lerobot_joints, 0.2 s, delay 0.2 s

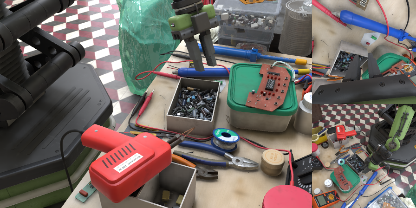R joints -28 100 5 58 24 6 63, 495 157 78, 37 -18 -91, 65 75 12, 22. Torso joints 17. Camera 664 -508 494, -32 72 -61, 92 38 -4
{"j1.pos": -28.1, "j2.pos": 99.8, "j3.pos": 4.6, "j4.pos": 58.1, "j5.pos": 24.0, "j6.pos": 5.7, "j7.pos": 63.4, "grip.pos": 24, "t1.pos": 17.1}

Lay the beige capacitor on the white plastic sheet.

{"j1.pos": -23.5, "j2.pos": 99.4, "j3.pos": 10.4, "j4.pos": 56.6, "j5.pos": 26.3, "j6.pos": 10.4, "j7.pos": 72.2, "grip.pos": 24, "t1.pos": 17.1}
